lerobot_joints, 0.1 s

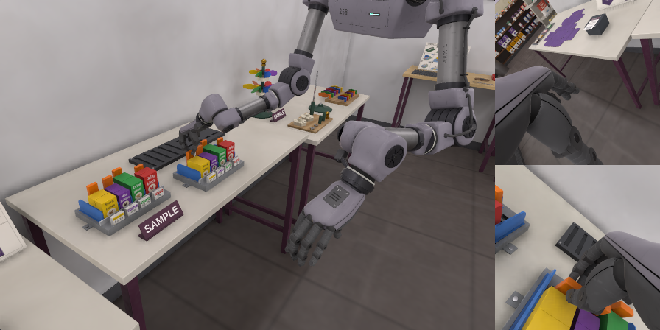R joints 13 -5 62 -43 -61 77, 514 -312 119, 1 -1 -100, 51 -86 2, 10, tips 15 33 124, 21 59 125, 5 58 125, -12 43 56, -28 40 51. L joints 0 21 100 19 -62 4, 487 386 220, 0 0 -100, -100 0 0, 96, tips 15 12 123, 26 -105 124, 5 -106 125, -16 -106 122, -40 -102 103. Torso joints 740. Base. Camera 863 748 660, -44 -76 -47, -88 48 4
{"right_j1.pos": 12.5, "right_j2.pos": -5.0, "right_j3.pos": 62.3, "right_j4.pos": -43.2, "right_j5.pos": -60.8, "right_j6.pos": 76.6, "right_grip.pos": 11, "right_thumb_x.pos": 14.7, "right_thumb_y.pos": 33.0, "right_thumb_z.pos": 124.2, "right_index_x.pos": 21.5, "right_index_y.pos": 58.8, "right_index_z.pos": 125.3, "right_middle_x.pos": 5.0, "right_middle_y.pos": 58.0, "right_middle_z.pos": 125.1, "right_ring_x.pos": -11.8, "right_ring_y.pos": 42.8, "right_ring_z.pos": 55.7, "right_little_x.pos": -27.7, "right_little_y.pos": 40.1, "right_little_z.pos": 50.8, "left_j1.pos": -0.1, "left_j2.pos": 21.1, "left_j3.pos": 99.8, "left_j4.pos": 19.0, "left_j5.pos": -62.1, "left_j6.pos": 4.0, "left_grip.pos": 100, "left_thumb_x.pos": 15.0, "left_thumb_y.pos": 12.0, "left_thumb_z.pos": 123.1, "left_index_x.pos": 25.9, "left_index_y.pos": -105.4, "left_index_z.pos": 124.4, "left_middle_x.pos": 5.0, "left_middle_y.pos": -106.2, "left_middle_z.pos": 125.3, "left_ring_x.pos": -16.1, "left_ring_y.pos": -106.3, "left_ring_z.pos": 121.7, "left_little_x.pos": -39.7, "left_little_y.pos": -102.0, "left_little_z.pos": 103.2, "t1.pos": 739.9, "forward.pos": 0.0, "left.pos": 0.0, "turn_left.pos": 0.0}

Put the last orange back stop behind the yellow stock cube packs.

{"right_j1.pos": 12.5, "right_j2.pos": -5.0, "right_j3.pos": 62.2, "right_j4.pos": -43.2, "right_j5.pos": -60.8, "right_j6.pos": 76.7, "right_grip.pos": 20, "right_thumb_x.pos": 14.7, "right_thumb_y.pos": 28.1, "right_thumb_z.pos": 124.1, "right_index_x.pos": 22.0, "right_index_y.pos": 65.3, "right_index_z.pos": 125.2, "right_middle_x.pos": 5.0, "right_middle_y.pos": 64.5, "right_middle_z.pos": 125.1, "right_ring_x.pos": -11.7, "right_ring_y.pos": 41.8, "right_ring_z.pos": 58.1, "right_little_x.pos": -27.6, "right_little_y.pos": 39.7, "right_little_z.pos": 52.8, "left_j1.pos": -0.1, "left_j2.pos": 21.1, "left_j3.pos": 99.8, "left_j4.pos": 19.0, "left_j5.pos": -62.1, "left_j6.pos": 4.0, "left_grip.pos": 100, "left_thumb_x.pos": 15.0, "left_thumb_y.pos": 11.9, "left_thumb_z.pos": 123.1, "left_index_x.pos": 25.9, "left_index_y.pos": -105.4, "left_index_z.pos": 124.4, "left_middle_x.pos": 5.0, "left_middle_y.pos": -106.2, "left_middle_z.pos": 125.3, "left_ring_x.pos": -16.1, "left_ring_y.pos": -106.3, "left_ring_z.pos": 121.7, "left_little_x.pos": -39.7, "left_little_y.pos": -102.0, "left_little_z.pos": 103.2, "t1.pos": 739.9, "forward.pos": -0.1, "left.pos": -0.1, "turn_left.pos": 0.0}
